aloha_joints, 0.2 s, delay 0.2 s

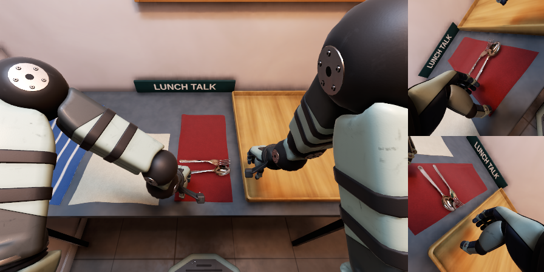R joints 144 -15 -5 134 -17 18 -1, 412 -159 107, -15 0 -99, 98 15 -15, 46, tips 13 10 104, 18 68 105, 3 69 105, -10 70 102. L joints 117 11 51 134 54 30 17, 367 61 65, -15 -2 -99, -98 15 15, 46, tips 13 -10 105, 18 -69 105, 3 -69 105, -11 -69 102. Torso joints 774. Base. Head 0 53. Camera 127 0 651, 61 0 -80, 0 -100 0
[2.036, 0.188, 0.890, 2.334, 0.943, 0.516, 0.291, 0.57, 0.013, -0.010, 0.105, 0.018, -0.069, 0.105, 0.003, -0.069, 0.105, -0.011, -0.069, 0.102, 2.514, -0.256, -0.093, 2.338, -0.302, 0.321, -0.023, 0.57, 0.013, 0.010, 0.104, 0.018, 0.068, 0.105, 0.003, 0.069, 0.105, -0.010, 0.070, 0.102, 0.774, 0.000, 0.000, 0.000, -0.001, 0.918]

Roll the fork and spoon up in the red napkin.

[2.011, 0.288, 0.862, 2.318, 0.863, 0.499, 0.103, 0.57, 0.013, -0.009, 0.104, 0.018, -0.069, 0.105, 0.003, -0.069, 0.105, -0.011, -0.069, 0.102, 2.362, -0.253, 0.297, 2.314, 0.084, 0.439, 0.213, 0.57, 0.013, 0.010, 0.104, 0.018, 0.068, 0.105, 0.003, 0.069, 0.105, -0.010, 0.069, 0.102, 0.774, 0.000, 0.000, 0.000, -0.002, 0.918]
